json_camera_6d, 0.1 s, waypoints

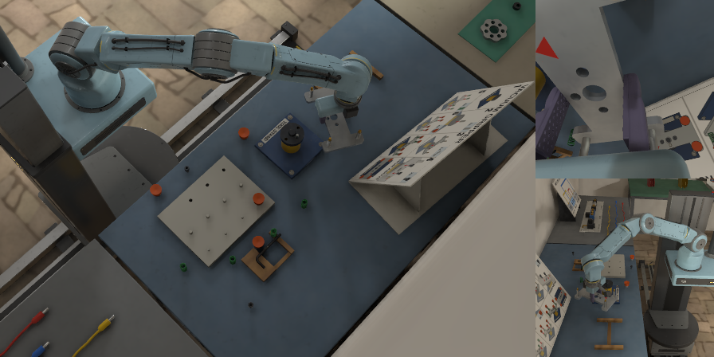R 198 -170 1686, 0 37 93, 96 -26 10, 51. Base. Camera 2387, 2 -37 -93
{"arm": {"position": [0.198, -0.170, 1.686], "rotation": [-0.277, -0.895, 0.351, 0.961, -0.257, 0.103], "gripper": 0.051}, "base": [0.000, 0.000, 0.000]}

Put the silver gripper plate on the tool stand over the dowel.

{"arm": {"position": [0.193, -0.176, 1.675], "rotation": [-0.401, -0.856, 0.326, 0.916, -0.370, 0.154], "gripper": 0.042}, "base": [0.000, 0.000, 0.000]}
